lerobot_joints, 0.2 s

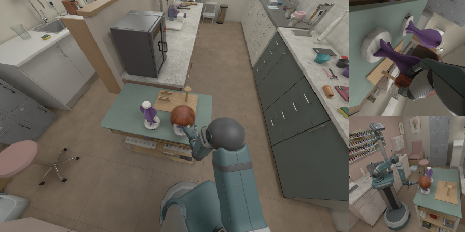R joints -72 57 123 -77 -81, 268 531 168, 80 54 -26, -55 83 0, 17, tips 16 30 124, 21 63 125, 4 61 125. Torso joints 773. Base. Head 63 57. Camera -28 235 891, 25 48 -84, 89 -46 0
{"j1.pos": -71.7, "j2.pos": 56.5, "j3.pos": 122.9, "j4.pos": -77.3, "j5.pos": -80.5, "grip.pos": 18, "thumb_x.pos": 16.3, "thumb_y.pos": 29.7, "thumb_z.pos": 124.4, "index_x.pos": 21.5, "index_y.pos": 62.5, "index_z.pos": 125.5, "middle_x.pos": 4.0, "middle_y.pos": 61.3, "middle_z.pos": 124.6, "t1.pos": 772.7, "forward.pos": 0.0, "left.pos": 0.0, "turn_left.pos": 0.0, "pan.pos": 62.9, "tilt.pos": 57.4}

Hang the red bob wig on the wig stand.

{"j1.pos": -71.7, "j2.pos": 56.5, "j3.pos": 122.9, "j4.pos": -77.4, "j5.pos": -80.5, "grip.pos": 17, "thumb_x.pos": 15.7, "thumb_y.pos": 30.6, "thumb_z.pos": 124.7, "index_x.pos": 21.5, "index_y.pos": 62.0, "index_z.pos": 125.8, "middle_x.pos": 4.0, "middle_y.pos": 62.5, "middle_z.pos": 124.7, "t1.pos": 772.7, "forward.pos": 0.2, "left.pos": 0.0, "turn_left.pos": 0.0, "pan.pos": 62.9, "tilt.pos": 57.3}
